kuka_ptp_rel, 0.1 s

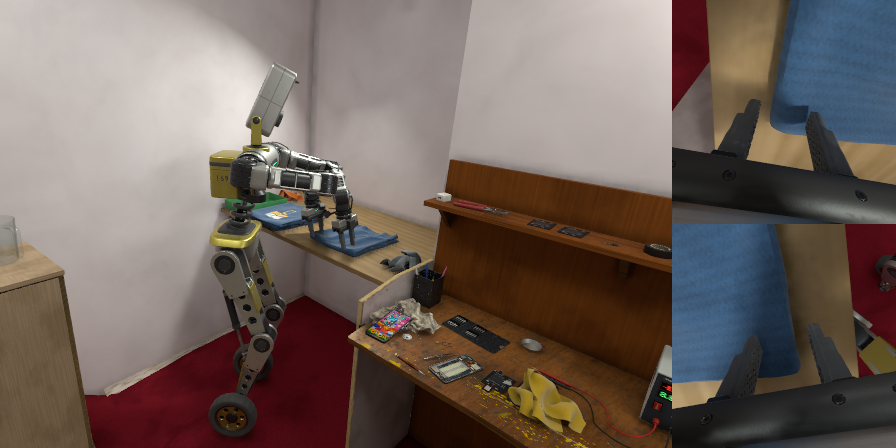R joints 83 -16 -108 94 72 -81 156, 284 136 877, 20 -3 -98, -66 -74 -11, 46. L joints 76 19 -97 99 63 -78 -138, 428 14 875, 20 -3 -98, 66 74 11, 46. Torso joints 447. Base. Camera 413 -1552 1492, -3 95 -32, 100 5 6

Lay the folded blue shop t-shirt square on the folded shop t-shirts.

R: PTP_REL {A1 -0.26, A2 -0.06, A3 -0.19, A4 -0.21, A5 -0.22, A6 0.11, A7 -0.04}
L: PTP_REL {A1 -0.18, A2 -0.01, A3 -0.12, A4 -0.16, A5 -0.18, A6 0.20, A7 -0.05}
SET_torso({t1 -2.6})
